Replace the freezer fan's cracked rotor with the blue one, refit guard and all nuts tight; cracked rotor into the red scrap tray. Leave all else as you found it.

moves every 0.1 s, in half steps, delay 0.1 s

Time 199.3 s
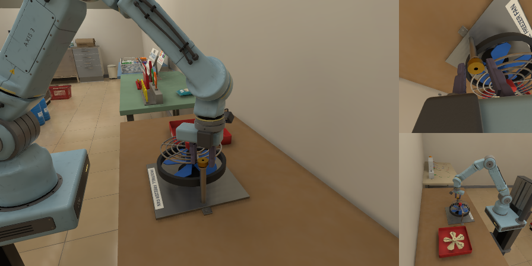C523 R507575373500600500401500514035e445472381

R497500517501382499500
R494500517501384499500
R491500514500382500500
R488500514499382499500
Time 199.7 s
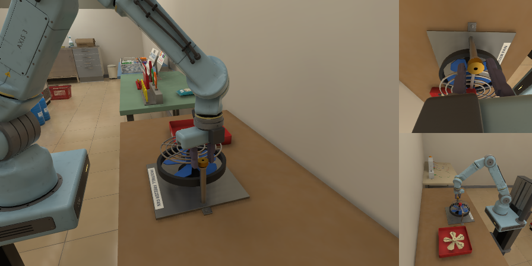C523 R506575376500600500427500431035e444471374

R484500509499384499500
R483500505500384500500
R484500501500380500500
R483500497500382500500
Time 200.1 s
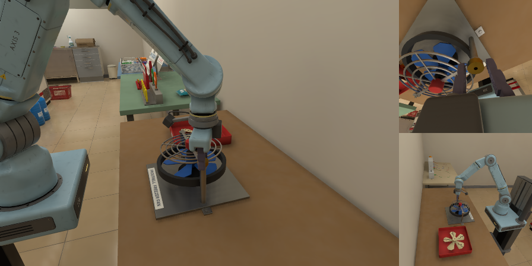C523 R503575378500600500497500400035e442470370

R483500494500386500500e490500457
R485500492500388500500e492502456
R489500488500386500500e490504457
R491500487500388500500e493506460
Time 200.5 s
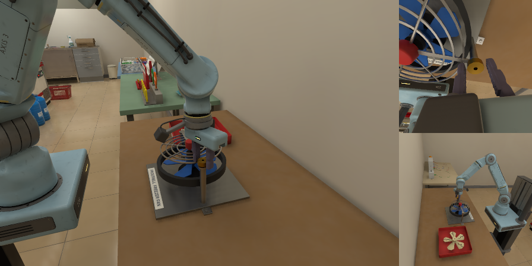C523 R500575376500600500581500441035e440471359

R493500484500390500500e493508457
R498500483501392499500
R501500483501392499500
R502500485500392500500
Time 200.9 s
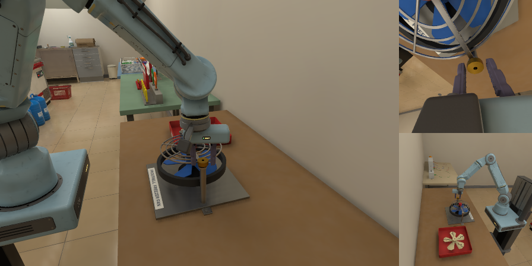C523 R499575373500600500598500520035e439473350

R508500488500396500500
R512502492500404500500
R512500495500426500481
R507500502500464500500
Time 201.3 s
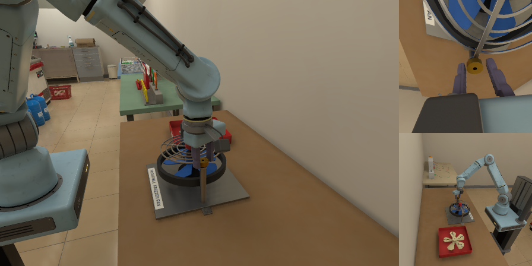C523 R501575371500600500563500578035e440477343

R503500503500494500500
R500500503500506500500
R499500501500520500500
R497500503500542500500
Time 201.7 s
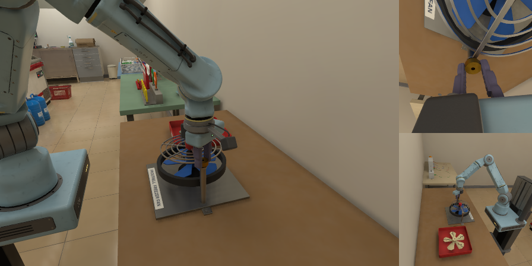C523 R501575371500600500563500578025e441477343

R496500507500566500500
R494500508500588500500e498486524
R495500510500602500500
R500500511500604500500
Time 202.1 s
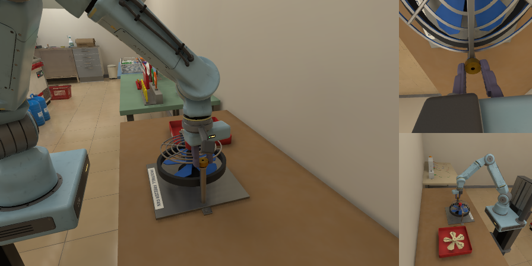C523 R500575373500600500597500524025e440474349

R500500511500608500500
R502500511500608500500
R505500512500610500500
R508500509500610500500
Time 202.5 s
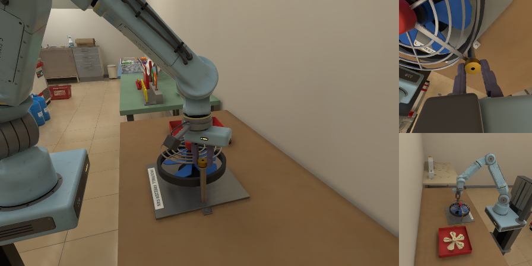C523 R500575375500600500589500455025e440471356

R510500507501614501500
R511500506501612501500
R513502505501612501500e507500529
R513502502501610501500e508502526
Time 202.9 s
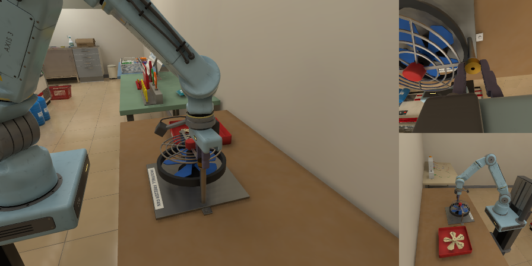C523 R502575377500600500515500401025e442470366

R513502499501612501500e508502529
R513502496501612501500
R512502495501610501500
R509502492501610501500
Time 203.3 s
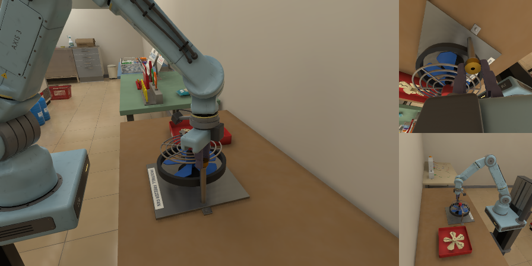C523 R505575376500600500436500423025e443470373

R507502490501612501500
R506502489501610501500
R503502489501606501500
R502502490500594500500
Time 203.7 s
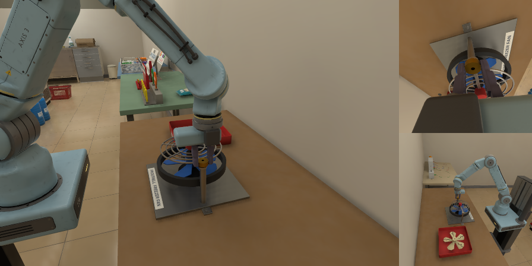C523 R506575374500600500400500496025e444471380

R500502492500578500500
R499502493500564500500e501502510
R497502494501554501500
R499502496501544501500
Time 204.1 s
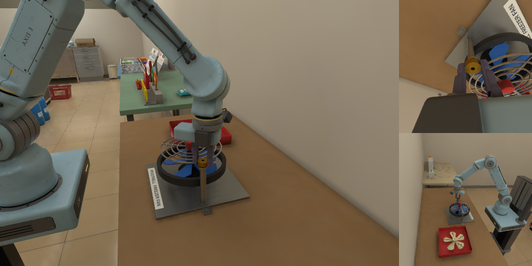C523 R506575372500600500409500541025e444471383

R500502497500534500500
R499502499
R500502500500508500500
hold
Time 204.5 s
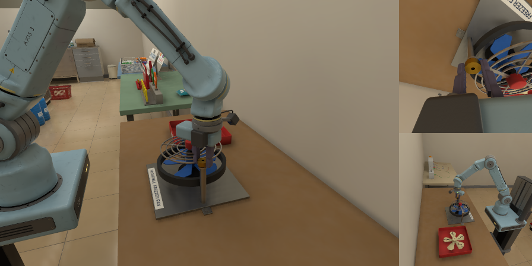C523 R506575372500600500418500557025e444471385

hold
R500502500500502500510
hold
hold
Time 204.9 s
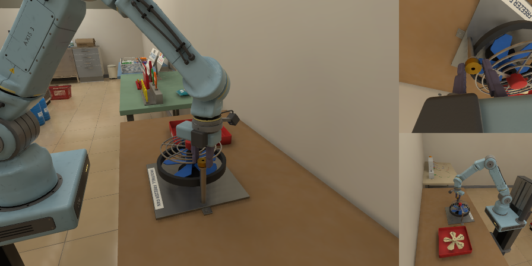C523 R506575372500600500418500557035e444471385

hold
R500494500
R503478503
R504464516500496500500
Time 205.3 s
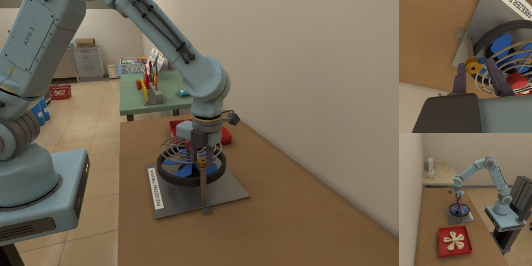C523 R506574372500600500418500558035e444471385

R502462555500484500500
R500468593500474500500
R497482615500466500500
R496492619500462500500
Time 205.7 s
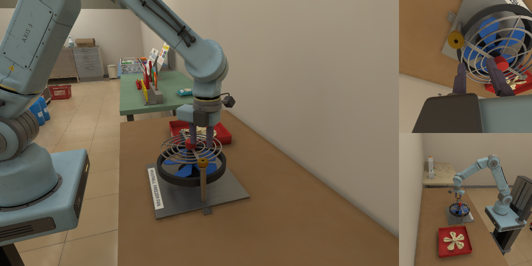C523 R506567389500600500409500542035e439468391

R497496620500462500500
R499500619500462500500
R499502619500462500500
R496504619500462500500
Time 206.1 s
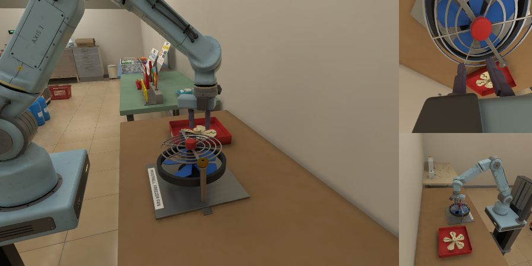C523 R506566415500600500401500515035e439470401

R496512619500462500500e513520540
R498528612500464500500
R498550603501462499500
R497572588501462499500
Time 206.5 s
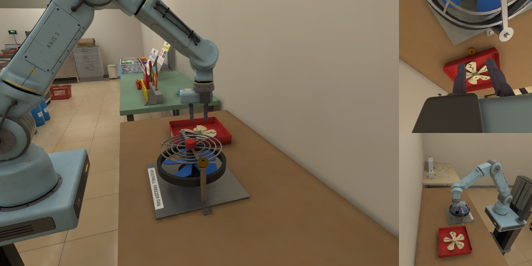C523 R505571437500600499401500490035e442474408

R498592559500464500500
R500596535500470500500
R502576514501484499500
R500548503501494499500
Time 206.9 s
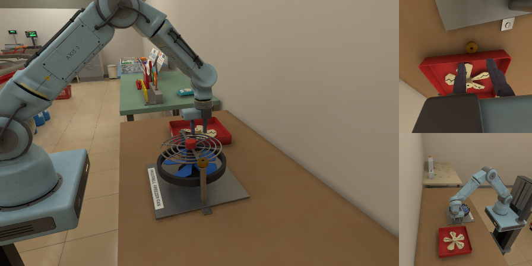C523 R505590449500600500406500466035e450485417

R499522499
R500506500
hold
hold
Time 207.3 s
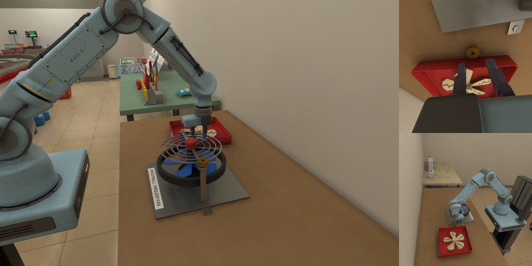C523 R505594449501600500406501465035e452488419

hold
R501524499
R504546499
R503548500
R500536500
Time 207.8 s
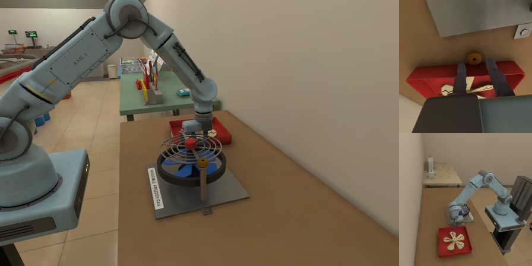C523 R506601449500600500406500465035e454491420

R497524500
R496514498500500500481
R494506497
R496502498
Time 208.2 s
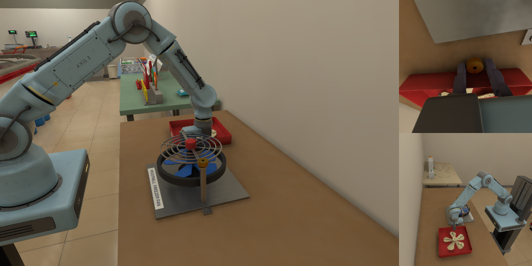C523 R505605449501600500406501465027e456494421

hold
hold
hold
R499480499
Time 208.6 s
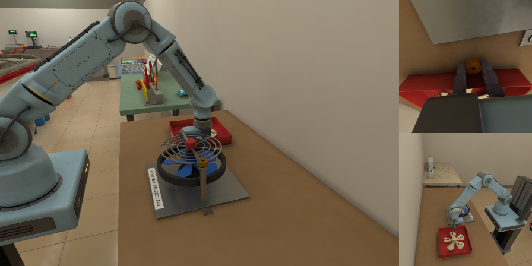C523 R504605449501600500406501465026e456494421

R499456499500490500500
R500436500500454500500
R500428500500418500500e493464452
R500426497500400500500
